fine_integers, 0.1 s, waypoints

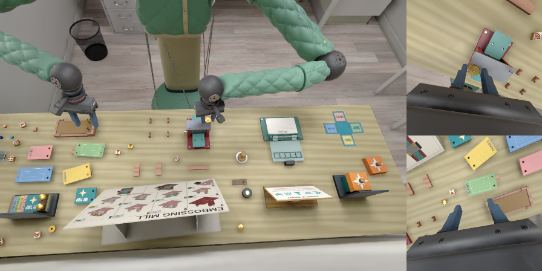R 605 -342 953, 30 -6 -95, -14 -99 2, 59. L 574 128 906, 1 1 -100, 19 -98 0, 32. Base. Camera 1026 57 1722, -42 5 -91, 5 100 4
60528,-34245,95273,30579,-2172,4821,5896,57385,12836,90628,-31213,-3011,-148,3166,0,0,0

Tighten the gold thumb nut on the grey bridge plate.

60534,-34230,95250,30656,-2139,4780,5896,57378,12798,90617,-26893,-16202,-84,3166,0,0,-3
